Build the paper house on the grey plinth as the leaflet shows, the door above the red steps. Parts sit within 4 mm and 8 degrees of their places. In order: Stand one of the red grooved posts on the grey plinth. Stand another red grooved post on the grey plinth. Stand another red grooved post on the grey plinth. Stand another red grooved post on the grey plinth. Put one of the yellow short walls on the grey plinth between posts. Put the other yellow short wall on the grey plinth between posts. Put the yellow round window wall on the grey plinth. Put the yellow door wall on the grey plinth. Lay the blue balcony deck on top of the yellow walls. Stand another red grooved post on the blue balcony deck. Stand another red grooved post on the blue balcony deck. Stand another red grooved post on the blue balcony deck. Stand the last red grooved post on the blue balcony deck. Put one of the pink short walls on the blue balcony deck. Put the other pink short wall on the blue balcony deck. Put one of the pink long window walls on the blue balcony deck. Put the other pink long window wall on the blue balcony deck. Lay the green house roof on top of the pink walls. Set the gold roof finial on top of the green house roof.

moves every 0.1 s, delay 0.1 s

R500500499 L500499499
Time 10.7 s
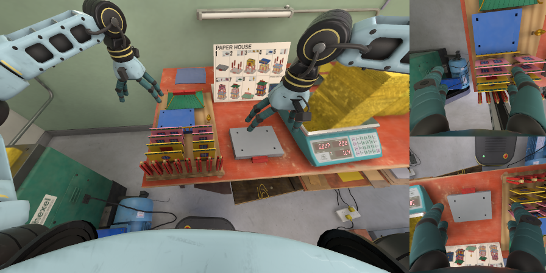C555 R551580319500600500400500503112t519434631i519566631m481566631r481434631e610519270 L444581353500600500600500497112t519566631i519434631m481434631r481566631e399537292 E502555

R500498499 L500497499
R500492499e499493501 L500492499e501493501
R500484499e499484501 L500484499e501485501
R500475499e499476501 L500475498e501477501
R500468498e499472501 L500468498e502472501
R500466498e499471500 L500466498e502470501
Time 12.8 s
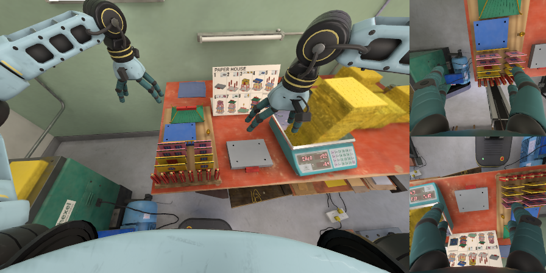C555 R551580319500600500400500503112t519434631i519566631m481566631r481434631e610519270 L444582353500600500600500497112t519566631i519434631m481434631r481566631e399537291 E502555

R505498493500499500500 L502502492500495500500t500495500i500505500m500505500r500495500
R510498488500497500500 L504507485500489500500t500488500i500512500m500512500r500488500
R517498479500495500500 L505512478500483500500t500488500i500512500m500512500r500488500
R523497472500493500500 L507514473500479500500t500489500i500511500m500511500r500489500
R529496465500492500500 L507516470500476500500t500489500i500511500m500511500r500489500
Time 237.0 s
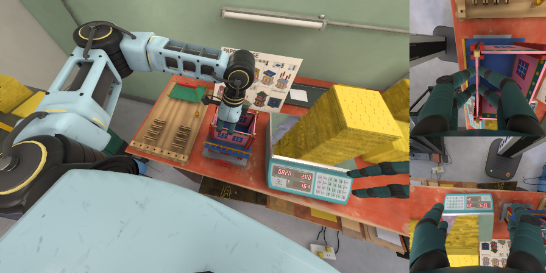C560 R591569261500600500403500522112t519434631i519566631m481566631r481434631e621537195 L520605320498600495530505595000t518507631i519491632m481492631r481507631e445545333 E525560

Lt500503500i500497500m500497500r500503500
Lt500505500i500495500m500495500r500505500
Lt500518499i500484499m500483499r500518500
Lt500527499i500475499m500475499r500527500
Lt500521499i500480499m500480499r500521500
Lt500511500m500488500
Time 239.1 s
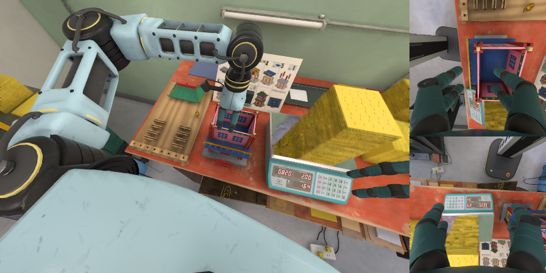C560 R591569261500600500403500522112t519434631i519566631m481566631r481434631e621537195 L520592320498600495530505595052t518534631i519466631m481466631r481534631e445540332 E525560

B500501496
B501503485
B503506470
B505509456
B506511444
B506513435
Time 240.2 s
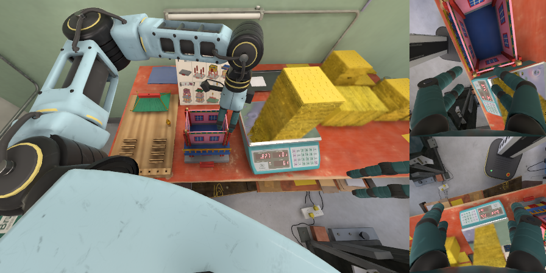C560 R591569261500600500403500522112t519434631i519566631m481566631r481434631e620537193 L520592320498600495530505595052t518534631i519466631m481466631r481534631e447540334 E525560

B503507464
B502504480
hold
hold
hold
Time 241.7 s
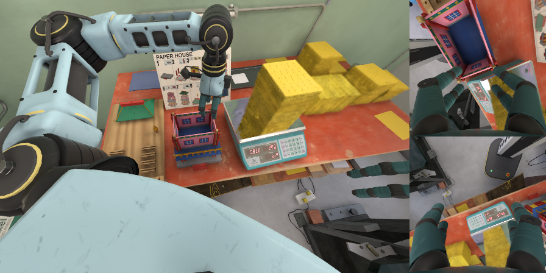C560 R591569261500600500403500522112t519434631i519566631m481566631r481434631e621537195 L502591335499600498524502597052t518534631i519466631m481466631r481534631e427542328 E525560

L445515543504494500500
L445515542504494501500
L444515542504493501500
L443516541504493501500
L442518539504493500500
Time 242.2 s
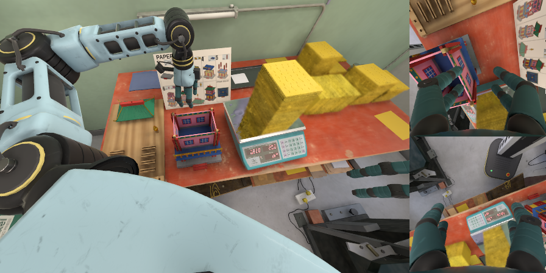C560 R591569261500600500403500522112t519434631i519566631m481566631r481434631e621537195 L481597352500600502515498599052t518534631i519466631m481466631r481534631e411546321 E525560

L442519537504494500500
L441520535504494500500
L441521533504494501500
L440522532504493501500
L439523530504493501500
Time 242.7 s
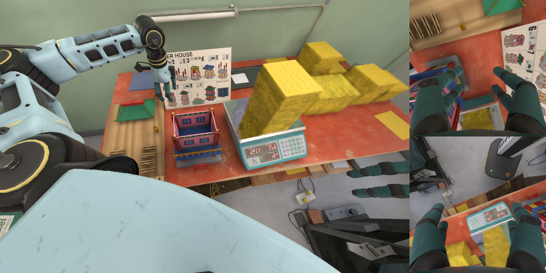C560 R591569261500600500403500522112t519434631i519566631m481566631r481434631e621537195 L458605367500600506507494600052t518534631i519466631m481466631r481534631e401549313 E525560

L439523528504494500500
L438524526504494500500
L438525524504494500500
L438526523504493501500
L438527522504493501500
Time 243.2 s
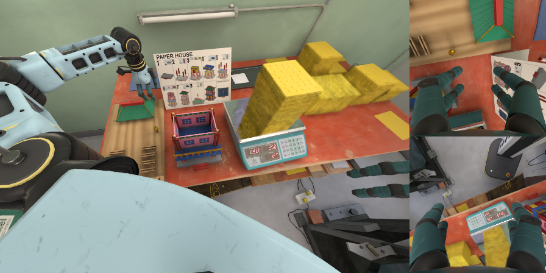C560 R591569261500600500403500522112t519434631i519566631m481566631r481434631e621537195 L434615377500599510498490599052t518534631i519466631m481466631r481534631e395551306 E525560

L438527522504494501500
L437526521504494500500
L438526521504494500500
L441525520504494500500
L448525518504494501500e507503508
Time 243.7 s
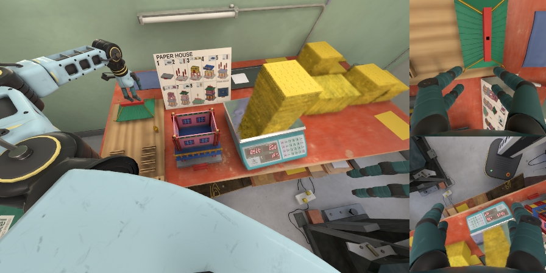C560 R591569261500600500403500522112t519434631i519566631m481566631r481434631e621537195 L410626386499599514490486599052t518534631i519466631m481466631r481534631e395553306 E525560

L456525515504495501500e508503511
L468526511
L479527507503498501500
L489524504
L495520501
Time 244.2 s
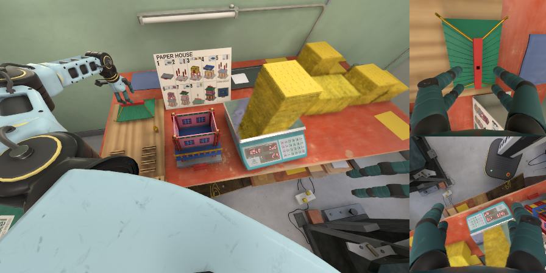C560 R591569261500600500403500522112t519434631i519566631m481566631r481434631e621537195 L397636391498599517485483597052t518534631i519466631m481466631r481534631e399555310 E525560

L499512500
hold
hold
hold
hold
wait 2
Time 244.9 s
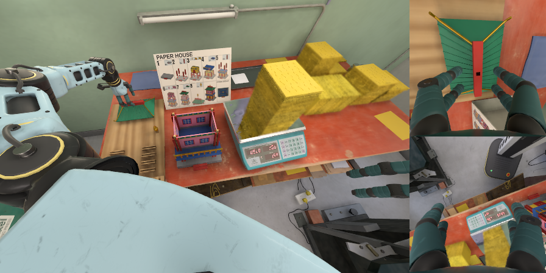C560 R591569261500600500403500522112t519434631i519566631m481566631r481434631e621537195 L397640391497598517485482597052t518534631i519466631m481466631r481534631e399556311 E525560

L502499499
hold
hold
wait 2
L500510500t500490500i500510500m500510500r500491500
L499519501500499500500t500488500i500512500m500512500r500488500
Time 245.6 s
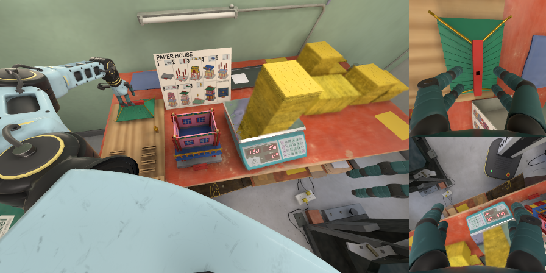C560 R591569261500600500403500522112t519434631i519566631m481566631r481434631e621537195 L397640391497598517485482597052t518534631i519466631m481466631r481534631e399556311 E525560

L499523502t500488500i500512500m500512500r500488500
L499519502t500488500i500513500m500512500r500488500
L499512501t500489500i500512500m500512500r500488500
Lt500497499i500505499m500505499r500496499
Lt500492497i500513495m500513495r500487496
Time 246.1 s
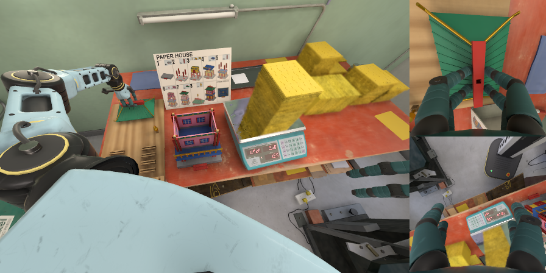C560 R591569261500600500403500522112t519434631i519566631m481566631r481434631e621537195 L397647392498598517484483597016t518516631i519484632m481484631r481516631e403560314 E525560

Lt500485492i500523488m500523488r500478489
Lt500480490i500529484m500528484r500472484
Lm500527486r500473485
Lt500482492i500527485m500526486
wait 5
L500498499
L500497499
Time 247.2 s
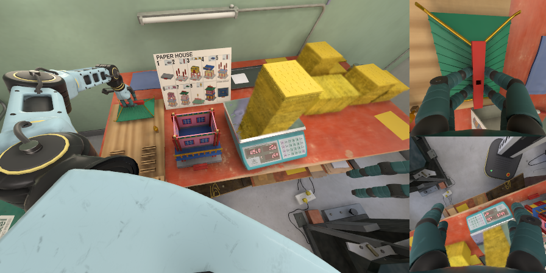C560 R591569261500600500403500522112t519434631i519566631m481566631r481434631e621537195 L397648392497599517484483597012t518514630i519486630m481486630r481514630e403560314 E525560

L500491499
L501483499
L502470498
L505460497
L515452493
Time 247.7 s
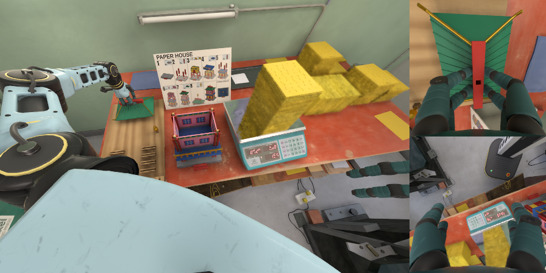C560 R591569261500600500403500522112t519434631i519566631m481566631r481434631e621537194 L397642392497598517484482597012t518514630i519486630m481486630r481514630e400557311 E525560

L528450488
L541451484499500500500
L550454480
L554457478
L557459477
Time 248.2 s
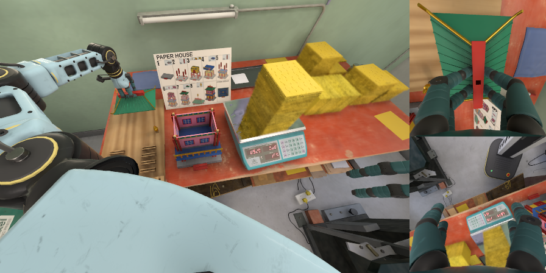C560 R591569261500600500403500522112t519434631i519566631m481566631r481434631e621537195 L410624387497598517484482597012t518514630i519486630m481486630r481514630e394552304 E525560

L558459477499500499500
L558460477
L558460477498500499500
L558460476
L558460476
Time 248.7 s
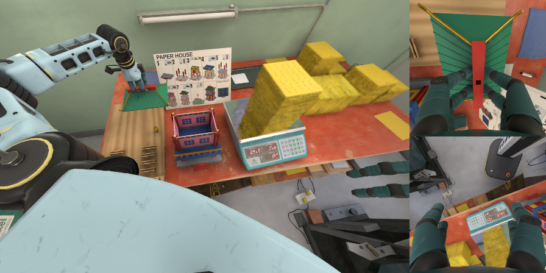C560 R591569262500600500403500522112t519434631i519566631m481566631r481434631e621537195 L432608379497599517484483597012t518514630i519486630m481486630r481514630e394550305 E525560

L558460476e514490517
L558460477e518489520
L559460477e522486523
L559460476498501499500
L558460476
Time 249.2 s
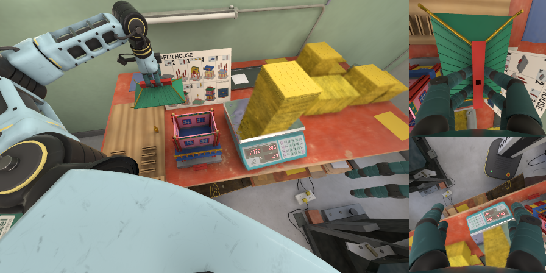C560 R591570261500600500403500522112t519434631i519566631m481566631r481434631e621537195 L455593370497599516484484597012t518514630i519486630m481486630r481514630e400546312 E525560

L557460477
L555462478499500500500
L551465479499500500500
L545469481
L538476483
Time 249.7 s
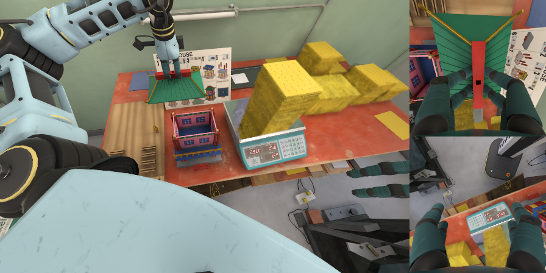C560 R591569261500600500403500522112t519434631i519566631m481566631r481434631e621537195 L477577362497599515484485598012t518514630i519486630m481486630r481514630e412540321 E525560

L530484486
L520495490
L510504495
L503506498
hold
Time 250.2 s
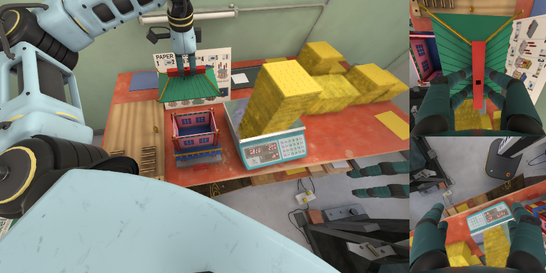C560 R591569261500600500403500522112t519434631i519566631m481566631r481434631e621537195 L486574358497599514484486598012t518514630i519486630m481486630r481514630e418538324 E525560

hold
hold
L500500498
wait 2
L500499493
L501499485
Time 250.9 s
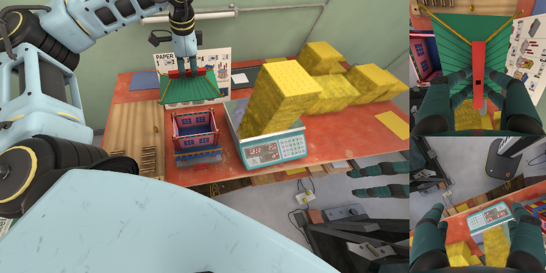C560 R591569261500600500403500522112t519434631i519566631m481566631r481434631e621537195 L487575358498599514484486598012t518514630i519486630m481486630r481514630e418538324 E525560

L503501474499500500500
L505503464e496497497
L507506455
L508507449
L508507448498500500500
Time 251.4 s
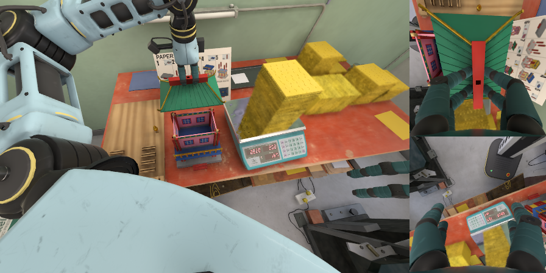C560 R591569261500600500403500522112t519434631i519566631m481566631r481434631e621537195 L489576346498599514484486598012t518514630i519486630m481486630r481514630e416537323 E525560

L507507451
L506506457
L505506464
L503507474
L502509483
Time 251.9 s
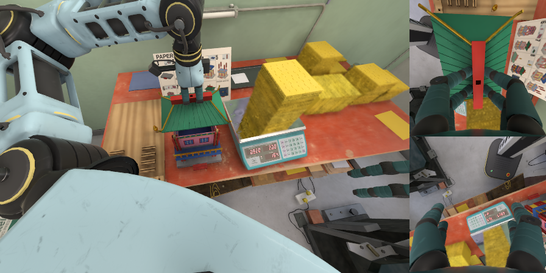C560 R591569261500600500403500522112t519434631i519566631m481566631r481434631e621537195 L491578329498599513484487598012t518514630i519486630m481486630r481514630e418537324 E525560

L501507490
L500504495
L499501497499500499500
hold
hold
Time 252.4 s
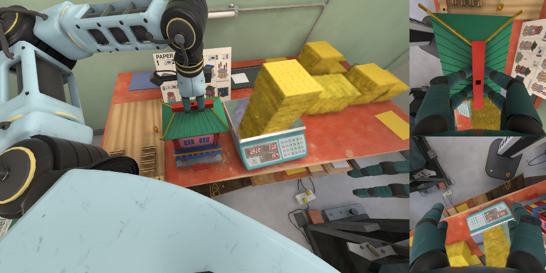C560 R591569261500600500403500522112t519434631i519566631m481566631r481434631e621537195 L492581326498599512484488598012t518514630i519486630m481486630r481514630e417537324 E525560

hold
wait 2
L499500500
L498500500
hold
hold
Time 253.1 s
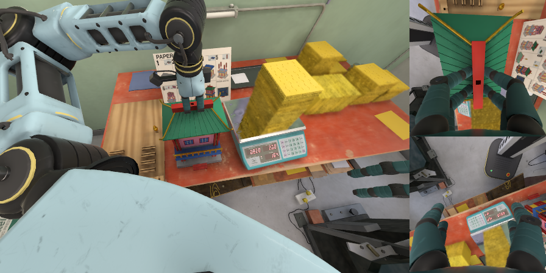C560 R591569261500600500403500522112t519434631i519566631m481566631r481434631e621537195 L492581326498599512484488598012t518514630i519486630m481486630r481514630e417538324 E525560

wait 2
L499501499
L499503499
L499505499
L499506499
L499506499
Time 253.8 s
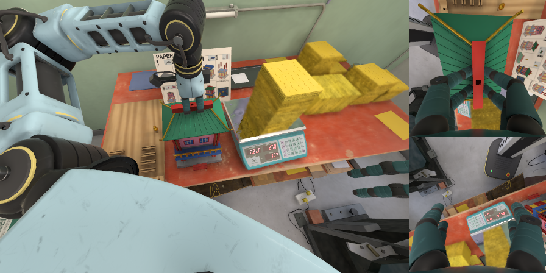C560 R591569261500600500403500522112t519434631i519566631m481566631r481434631e621537195 L492582326498599512484488598012t518514630i519486630m481486630r481514630e417538324 E525560

L499506499
L499506499
L500506499
L500506499
L499506499
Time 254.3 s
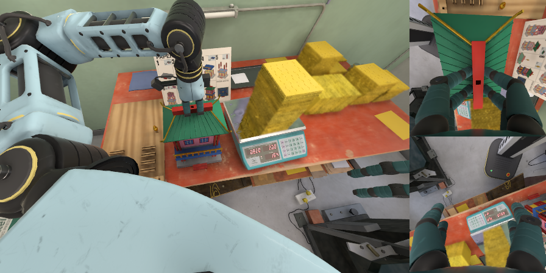C560 R591569261500600500403500522112t519434631i519566631m481566631r481434631e621537195 L492585326498599512484488598012t518514630i519486630m481486630r481514630e417539324 E525560

L499505499
hold
hold
L499499499
hold
hold
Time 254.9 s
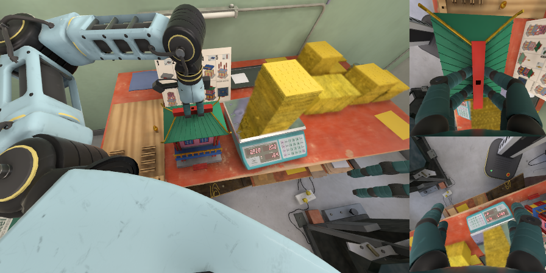C560 R591569262500600500403500522112t519434631i519566631m481566631r481434631e621537195 L492586326498599512484488598012t518514630i519486630m481486630r481514629e417540324 E525560

Lt500484493i500528484
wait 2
L499500499t500485494i500525487m500524488r500476488
Lt500493497i500512495m500511495r500489495
Lt500501500i500499500m500499500r500501500
L499499499t500503500i500497500m500497500r500503500
Lt500504500i500496500m500496500r500504500
Lt500514500i500486500m500486500r500514500
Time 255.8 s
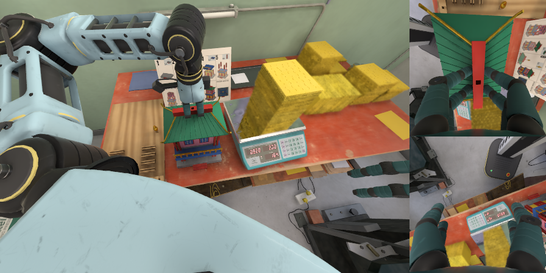C560 R591569261500600500403500522112t519434631i519566631m481566631r481434631e621537195 L492586326498599512484488598018t518517630i519483630m481483630r481517630e417540324 E525560

Lt500521501i500479501m500479501r500521501
Lm500482501r500518501
hold
hold
hold
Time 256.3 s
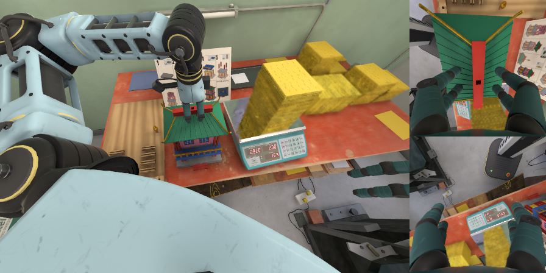C560 R591569261500600500403500522112t519434631i519566631m481566631r481434631e621537195 L492586326498599512484488598059t518538631i519463631m481463631r481537631e417540324 E525560

L500494499
L499486499
L497475500
L493465502
L480464510
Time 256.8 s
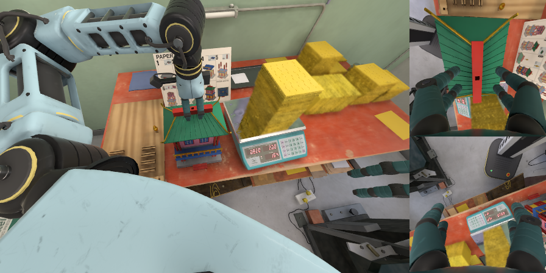C560 R591569261500600500403500522112t519434631i519566631m481566631r481434631e621537195 L491579326498599512484488598060t518538631i519462631m481463631r481537631e416538323 E525560

L464470519498500500500
L450485526497500500500
L441500531496500500500
L438514532
L438522532497500500500
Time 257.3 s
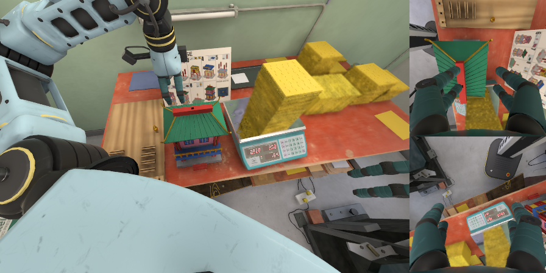C560 R591569261500600500403500522112t519434631i519566631m481566631r481434631e621537195 L476573335499600508484492598060t518538631i519462631m481463631r481537631e406540317 E525560

L439529531497500500500
L441534530496500500500
L444540529496500501500
L447546527497500501500
L453553524498500501500
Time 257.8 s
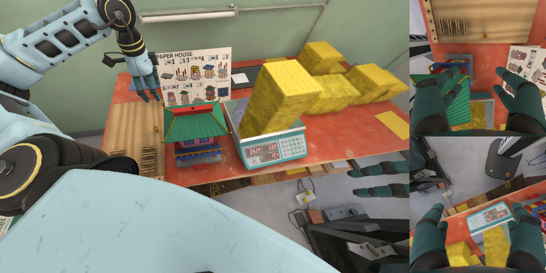C560 R591569262500600500403500522112t519434631i519566631m481566631r481434631e621537195 L451587348500600502484498599060t518538631i519462631m481463631r481537631e392548302 E525560

L460559520498500501500
L470565514
L478569510
L486571505
L492571502501500500500
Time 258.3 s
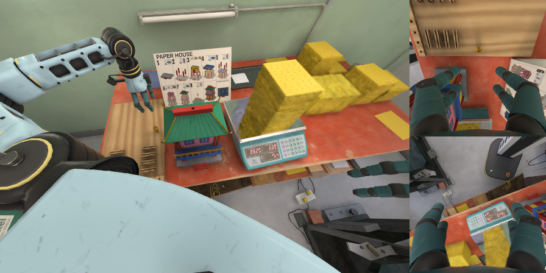C560 R591569262500600500403500522112t519434631i519566631m481566631r481434631e621537195 L440613355500600499484501599060t518538631i519462631m481462631r481537631e390551298 E525560

L496567499
L498562498
L499554498
L500546498
L500536498
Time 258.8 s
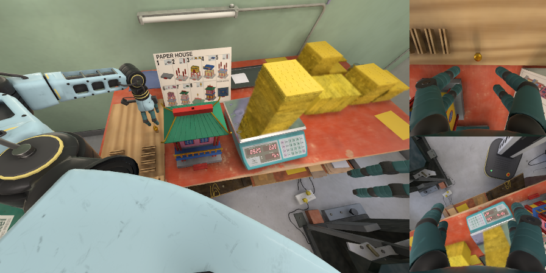C560 R591569262500600500403500522112t519434631i519566631m481566631r481434631e621537195 L439636355500600499484501599060t518538631i519462631m481462631r481537631e392553302 E525560

L500527498
L500517498
hold
hold
hold
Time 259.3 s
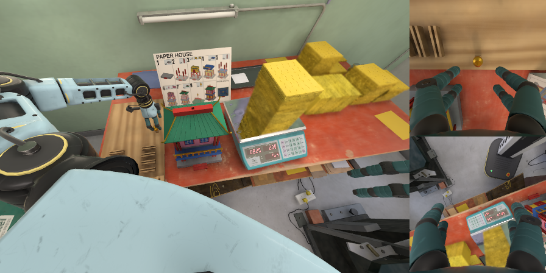C560 R591569262500600500403500522112t519434631i519566631m481566631r481434631e621537195 L439644355500600500484500599060t518538631i519462631m481462631r481537631e393555303 E525560

L500500499
hold
Lt500498500i500502500m500502500r500498500
L500509499t500488500i500512500m500512500r500488500
L500521499
L500529500t500488500i500512500m500512500r500488500
L500529500t500488500i500513500m500512500r500488500
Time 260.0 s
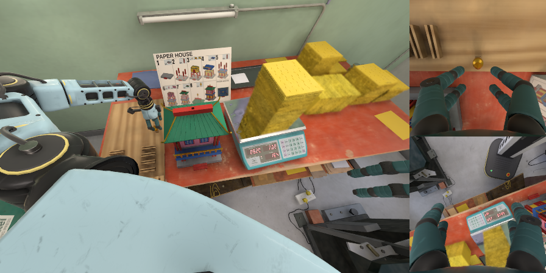C560 R591569262500600500403500522112t519434631i519566631m481566631r481434631e621537195 L439647355500600500484500599041t518528631i519471631m481472631r481528631e394555304 E525560

L500524500t500488500i500513500m500512500r500488500
L500518499t500498500i500505499m500505499r500496499
L500511498t500499500i500502500m500502500r500499500
Lt500497499i500505498m500504499r500497499
Lt500491498i500513496m500512497r500489497
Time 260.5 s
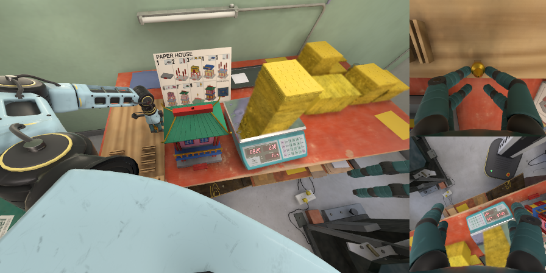C560 R591569262500600500403500522112t519434631i519566631m481566631r481434631e621537195 L439656355500600500484500599021t518519631i519481631m481482631r481518631e397558307 E525560

Lt500487496i500520493m500518493r500482494
Lt500487495i500521492m500517493r500483493
Lt500486495r500488495
hold
Li500521491
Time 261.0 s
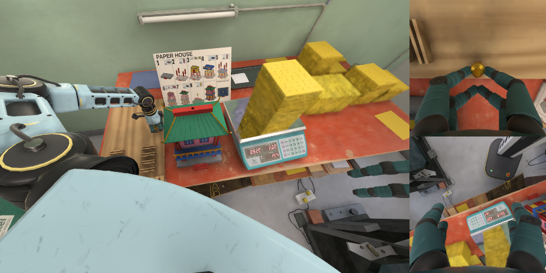C560 R591569262500600500403500522112t519434631i519566631m481566631r481434631e621537195 L439656355500600500484500599017t518516631i519483631m481495627r481506627e397558307 E525560

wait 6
L499494499
L499486499
L500474499
L500463499
L500451499
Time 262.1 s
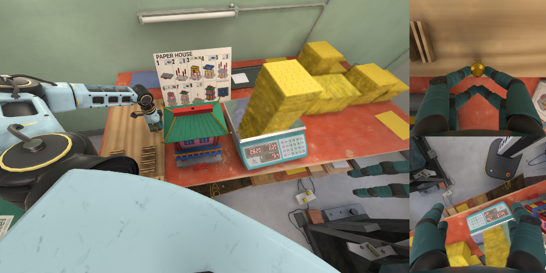C560 R591569261500600500403500522112t519434631i519566631m481566631r481434631e621537195 L439651355500600500484500599017t518516631i519483631m481495627r481506627e395556305 E525560

L500441500
L501434500
L501430499
L505429498
L510428498
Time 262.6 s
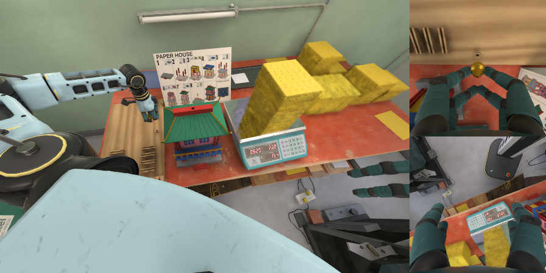C560 R591569262500600500403500522112t519434631i519566631m481566631r481434631e621537195 L439630355500600501484499599017t518516631i519483631m481495627r481506627e391552300 E525560

L518430498
L526433497
L536438497
L544443496
L551448494499500501500e526492535
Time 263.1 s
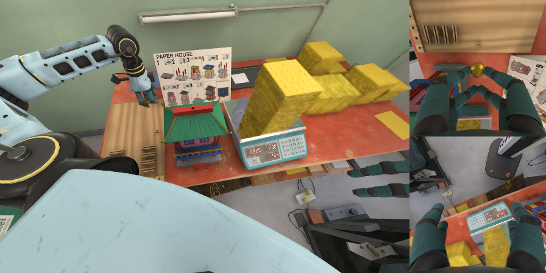C560 R591569262500600500403500522112t519434631i519566631m481566631r481434631e621537195 L448601355500600501484499599017t518516631i519483631m481495627r481506627e393550303 E525560

L555452492e532490537
L558456488e535488537
L559460483e537487535
L558463477
L557466470
